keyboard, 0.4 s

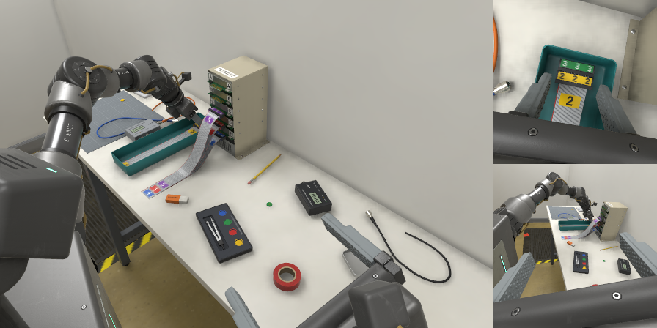R 35 313 224, -43 20 88, 81 -35 47, 110. L -185 697 1080, 38 86 35, 68 0 -73, 59. Base. Camera 748, -1 64 77, 100 1 0

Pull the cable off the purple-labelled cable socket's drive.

L> a33 r78 s28 i1 l1 z8
